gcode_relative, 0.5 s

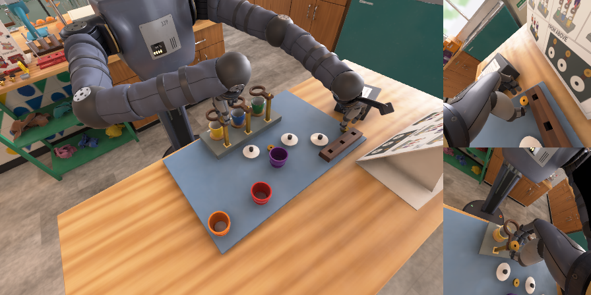R 481 -18 170, 6 3 -100, -94 35 -5, 18, tips 15 31 124, 24 64 125, 6 63 125, -10 43 56, -22 42 51. L 699 343 53, 0 0 -100, 0 -100 0, 36, tips 15 -21 124, 24 -72 125, 6 -72 126, -10 -40 66, -21 -39 60. Base. Camera 860 -269 589, -54 32 -78, 61 78 -10

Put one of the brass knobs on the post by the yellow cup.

T1 G91 G1 X0.0 Y-0.5 Z-2.6 A-0.4 B0.9 C0.0 S2.8
T2 G91 G1 X0.0 Y0.0 Z0.0 A0.0 B0.0 C0.0 S35.2
